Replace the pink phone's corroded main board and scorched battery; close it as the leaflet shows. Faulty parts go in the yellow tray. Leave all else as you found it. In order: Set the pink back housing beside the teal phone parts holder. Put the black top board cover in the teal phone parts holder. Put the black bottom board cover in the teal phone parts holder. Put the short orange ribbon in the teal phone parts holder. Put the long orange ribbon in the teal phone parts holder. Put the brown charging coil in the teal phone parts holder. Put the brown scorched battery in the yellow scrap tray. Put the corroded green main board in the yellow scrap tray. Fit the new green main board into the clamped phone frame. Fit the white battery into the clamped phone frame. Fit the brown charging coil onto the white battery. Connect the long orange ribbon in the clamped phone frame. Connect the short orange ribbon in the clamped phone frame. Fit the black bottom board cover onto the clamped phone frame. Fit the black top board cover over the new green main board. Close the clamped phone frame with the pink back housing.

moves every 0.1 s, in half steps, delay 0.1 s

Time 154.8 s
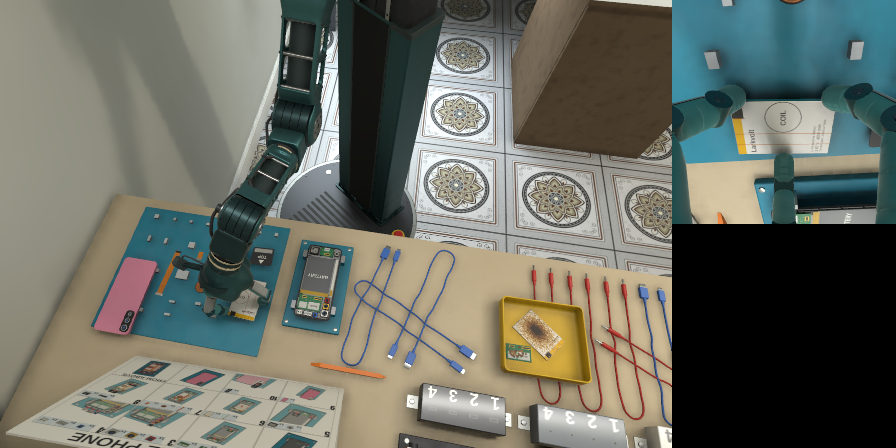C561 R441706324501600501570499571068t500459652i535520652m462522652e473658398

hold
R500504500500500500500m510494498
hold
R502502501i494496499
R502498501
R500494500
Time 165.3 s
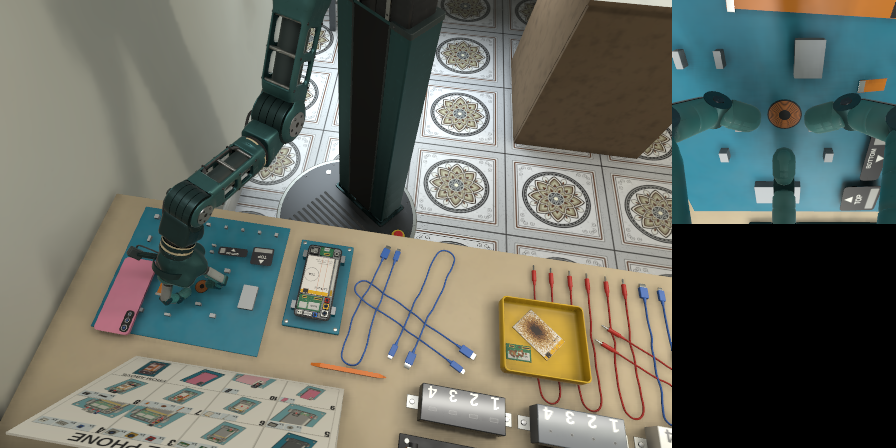C561 R418707331500600500566500575034t500473635i521512635m479512636e464657400

Rm498501501
R502510501
R502522501
R502526501
R501522498
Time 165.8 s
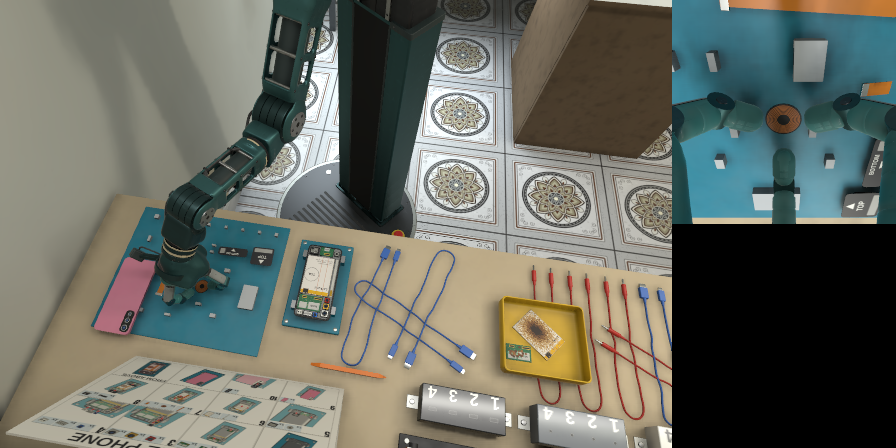C561 R418710331500600500566500575036t500474637i522513636m477513636e464657401

R500516500
R500510500
Rt500499500
hold
Rt500503500i498499500m502499500
Rt500505500i496498500m504498500
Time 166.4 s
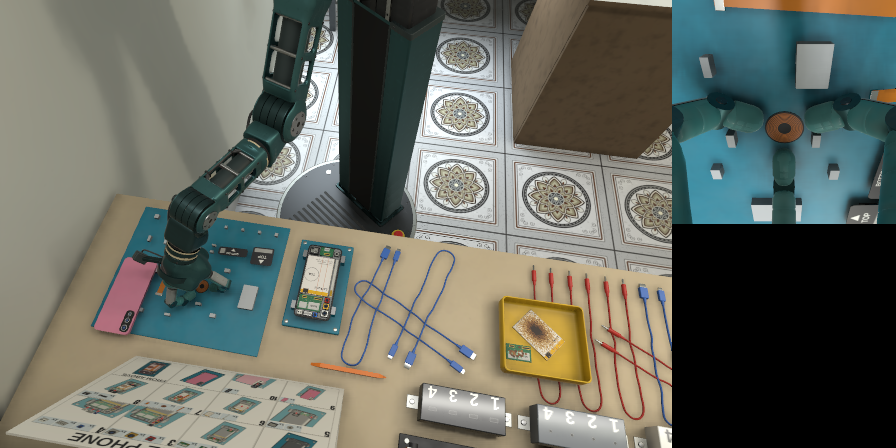C561 R418713331500600499566500575035t500474636i522513636m477513636e464657401

hold
Rt500504500i496498500m504498500
Ri496498501m504498501
Rt500503501m504498501
Ri497498500m504498500
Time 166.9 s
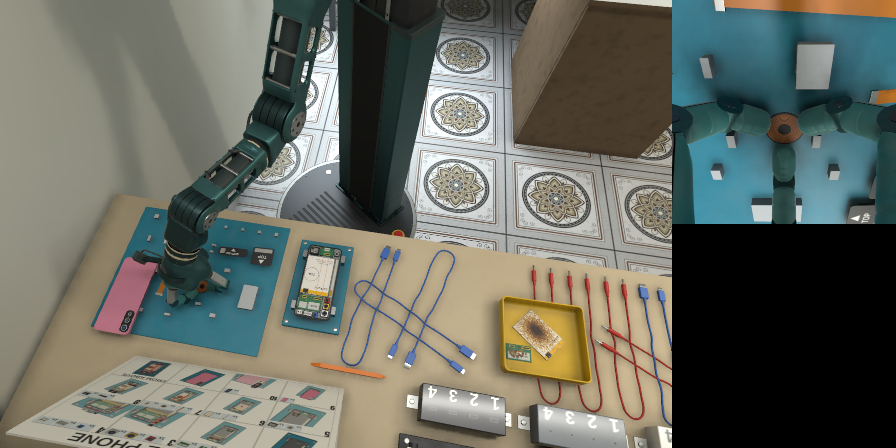C561 R418713331500600499566501575025t500480636i518510636m482511636e464657401

Rt500499499i499499499m502499499
Rt500501498i496498497m504498497
R500508500502500501500
hold
hold
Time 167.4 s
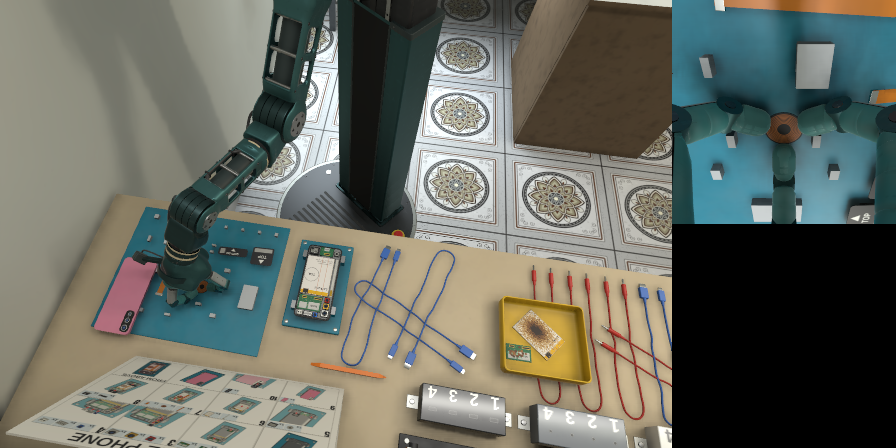C561 R418713331500600500566500575024t500480636i518510636m482510636e464657401

hold
R500502500
R500498500
R500492500
R500486500
R502482501
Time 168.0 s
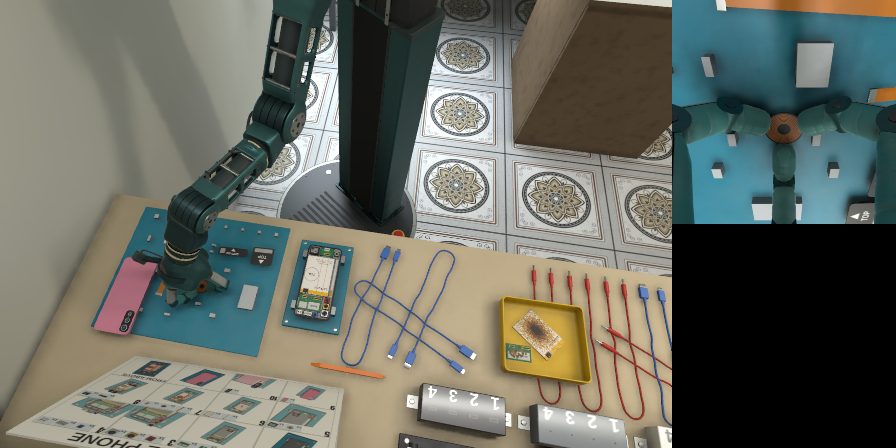C561 R418712331500600500566500575024t500480636i518510636m482510636e464657401

R500482500
R500488500
hold
hold
hold
R504492502
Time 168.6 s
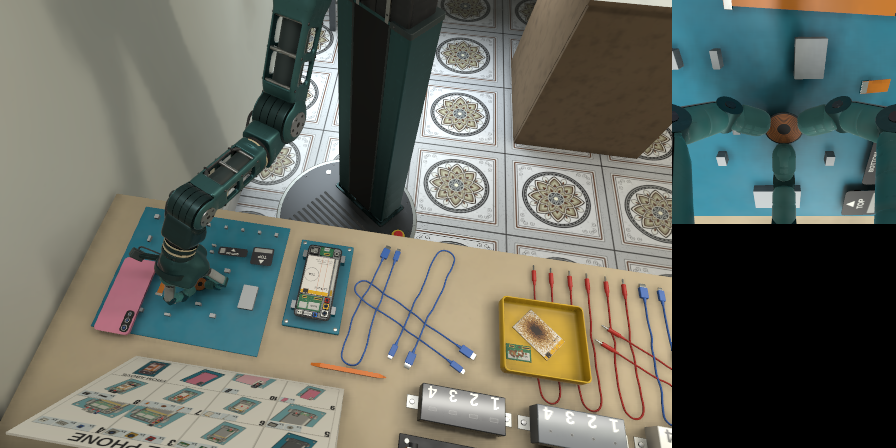C561 R419709331500600500566500575024t500480636i518510636m482510636e464657401

R511482501
R526476502
R541476503
R561478504
R576480505
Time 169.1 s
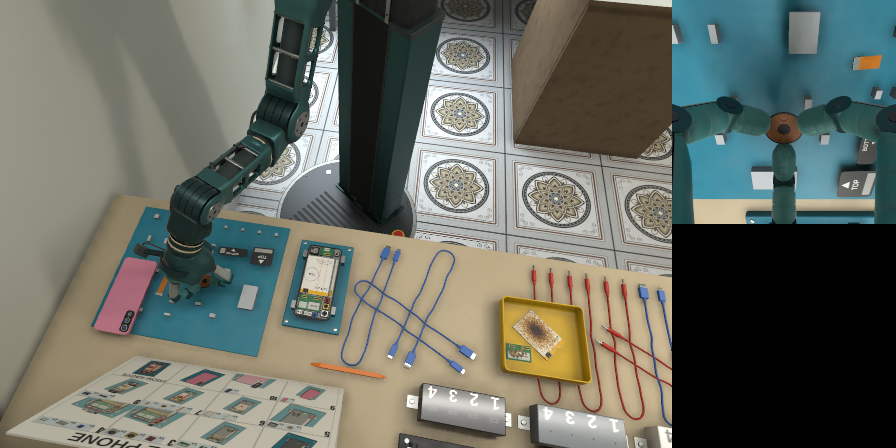C561 R423704331499600500566501575024t500480636i518510636m482510636e467658402

R589482506
R596486507
R599490508
R599494508
R599496508
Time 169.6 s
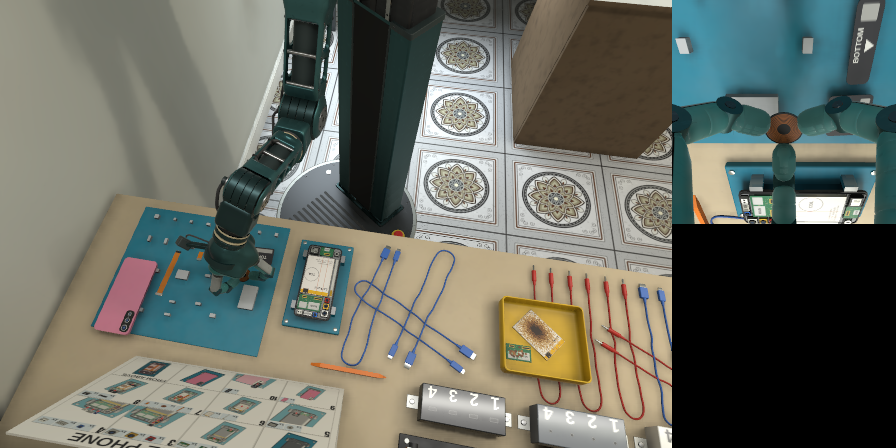C561 R446700332499600500566501575024t500480636i518510636m482510636e476662406

R596498507
R588502505
R579506505
R563508505
R547508504
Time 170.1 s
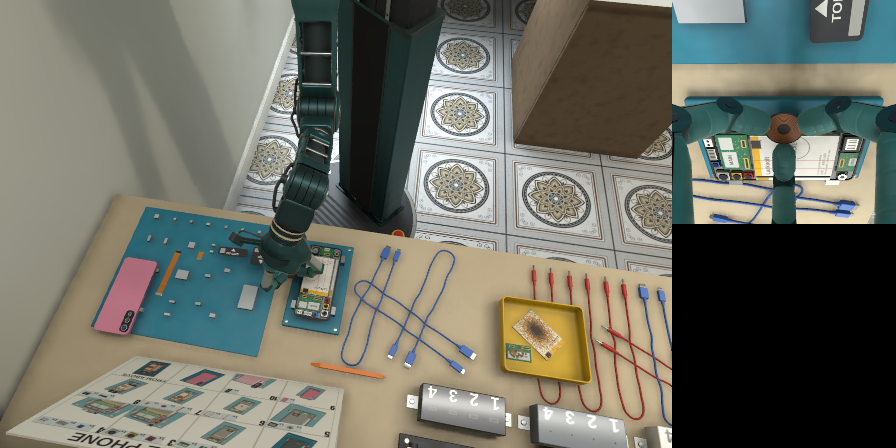C561 R470700334499600500566501575024t500480636i518510636m482510636e484663410

R532508503
R522508500
R512506499
R504506500i497497498
Ri497497498
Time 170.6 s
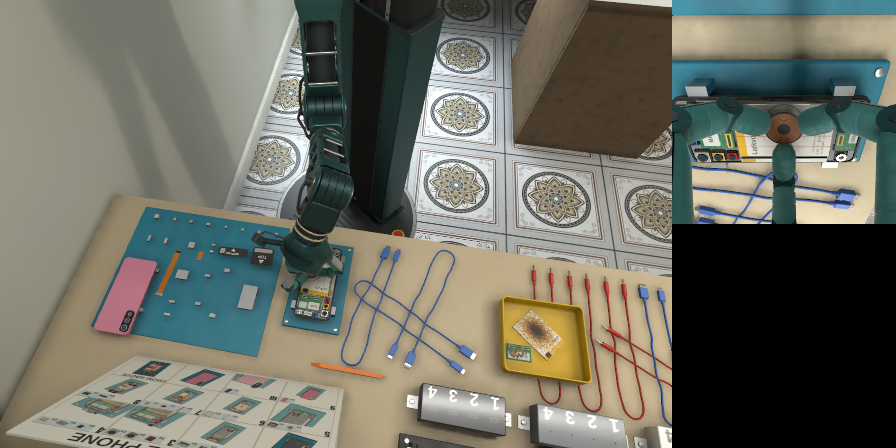C561 R478702334499600500566500575024t500480636i518510636m482510636e487664410

Ri497497498
Ri497497498
Ri497497498
Ri497497498
R500504500i497497498
R500510500i497497498
R500512500i497497498
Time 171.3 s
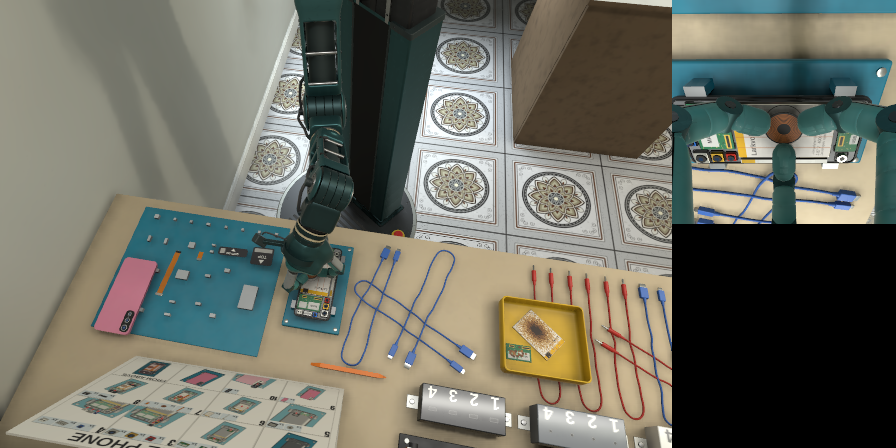C561 R478703334500600500566500575024t500480636i518510636m482510636e487664411

R500508500i497497498
R500506500i497497498
Ri497498498m502498498
Rt500501500i499499500m501499500
R500500500t500499500i501500500m499500500
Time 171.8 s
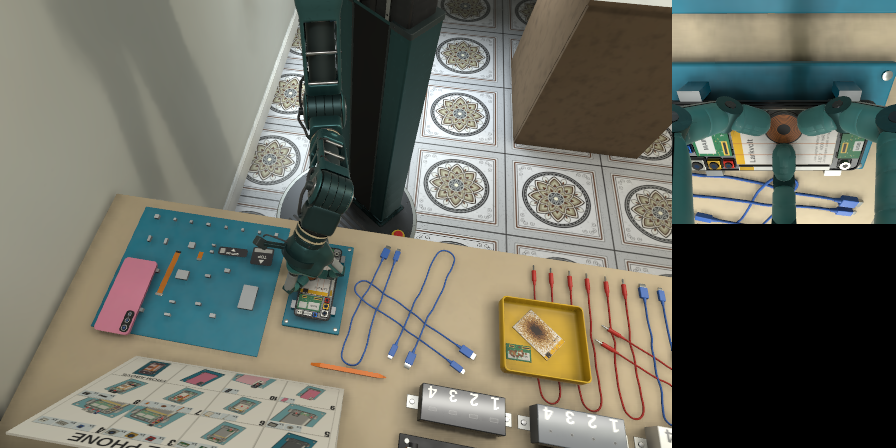C561 R478705334500600500566500575024t500480636i517510636m482510636e487664411

Rt500498500i502501500m499501500
Rt500497500m498501500
Rt500495500i504503500m496502500
hold
hold
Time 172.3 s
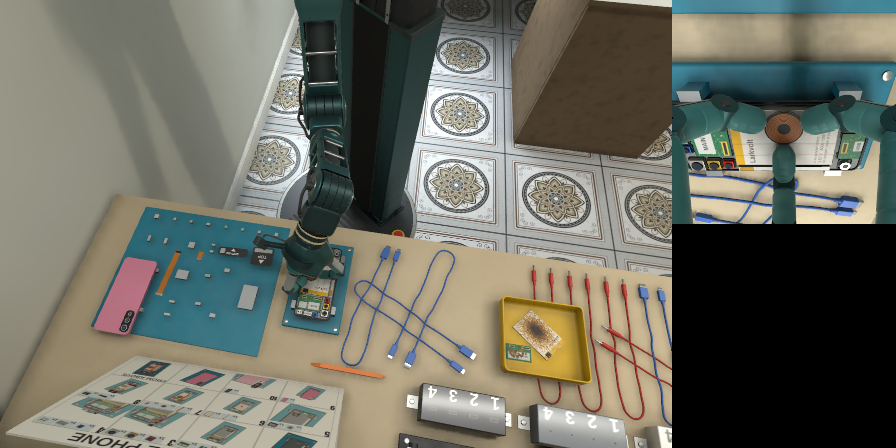C561 R478705334500600500566500575031t500476636i520512636m479512636e487664411

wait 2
R500498500
R500492500
R500484500i501500500
R500480500
R502478501t500504500i498499500m502499500
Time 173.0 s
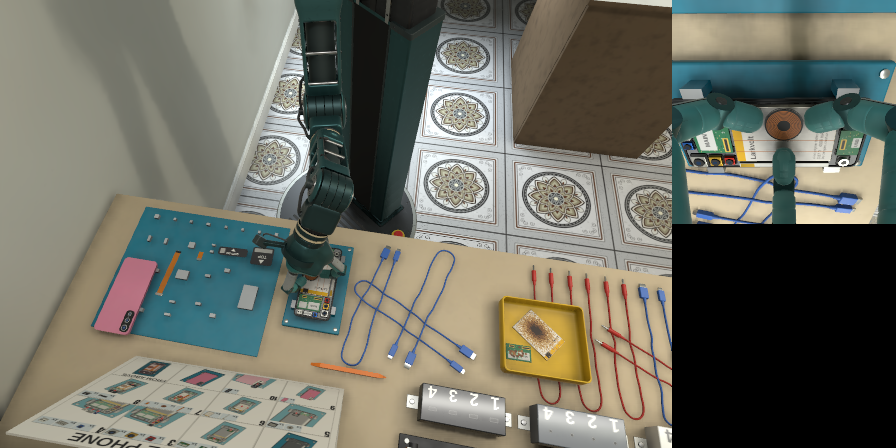C561 R478703334500600500566500575035t500474636i522513636m478513636e487664411

R502484501t500505500i496498500m504498500
R501490498
Rt500503500i496498500m504498500
Rt500499500i499499499m502499499
Rt500501499i497498498m504498498
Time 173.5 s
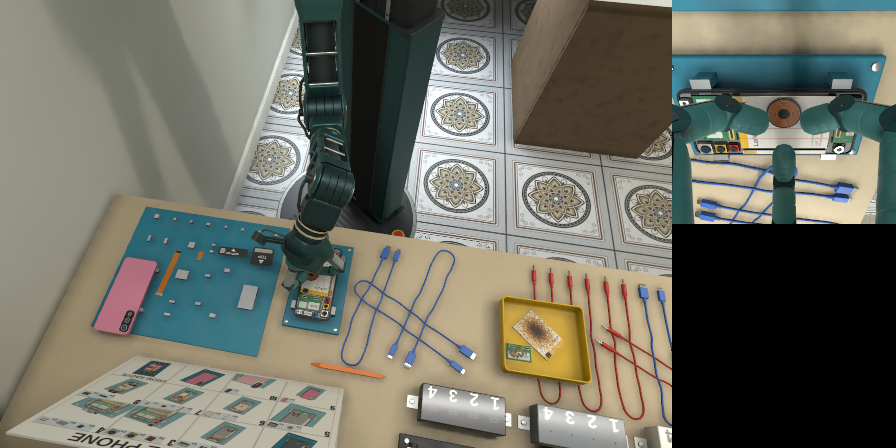C561 R478700334500600500566500575026t500479636i519511636m481511636e487663410

Rt500499500i500500501m500500501
Rt500501500i498499500m502499500
R500504500t500504501i498499501m503498501
R500510500i496498500m504498500
R499512502t500504501i496498501
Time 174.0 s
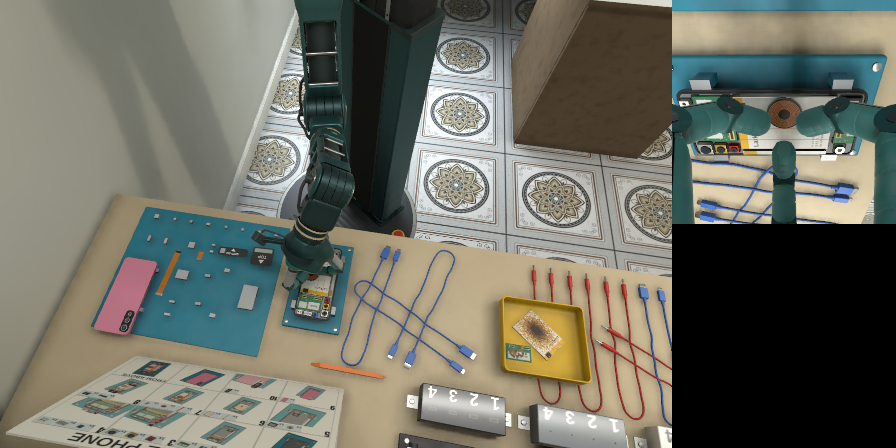C561 R478700334500600500566500575020t500481636i516509636m485509636e487663410

R499512502t500500499i499500500m501500500
R500512500t500502498i497498498m503498498
R500512500t500502500i499499500m501499500
R500512500t500501500i498499499m501499499
R500514500t500502499i496498498m503498498
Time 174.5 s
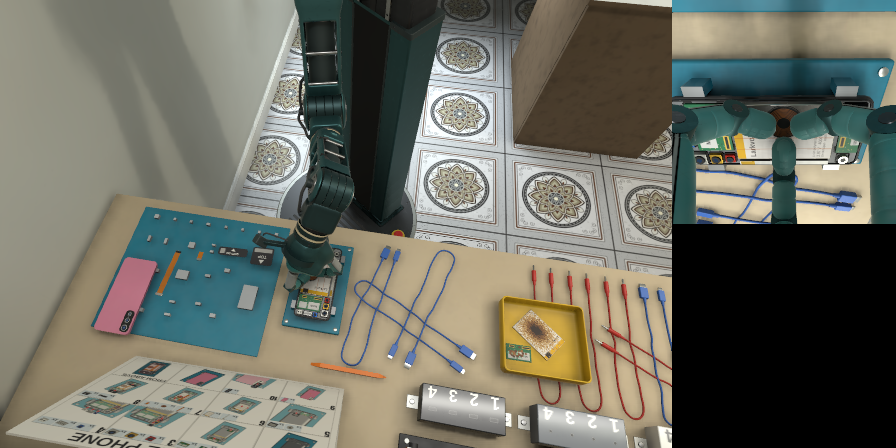C561 R478704334500600500566500575013t500485636i513507636m488507636e487664411

R500516500t500501501i500500501m500500501
R500516500t500501500i499500500m501500500
R501514503501498498500t500502500i498499499m503498499
R501514503t500503499i496498498m504497498
hold
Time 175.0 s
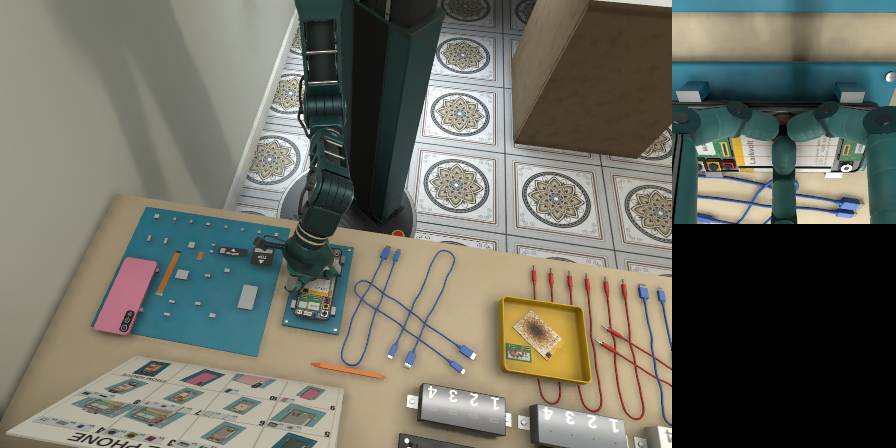C561 R478706334500600499565501576007t500487634i510506634m491505634e487664411

R501510503i498499500m501499500
R501500503i500500501m499501501
R501490503t500499502i501501502m498501502
R501478503i502501502m498501502
R500472500t500498502m498501502
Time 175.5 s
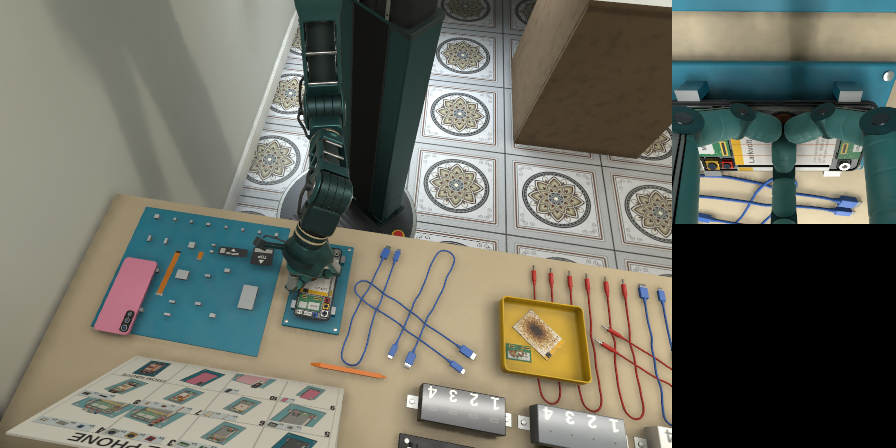C561 R478705334500600500565500576005t500489635i509505634m491505634e486664411

R500476500t500497502i503502502m497502502
R500482500
hold
hold
R498500499
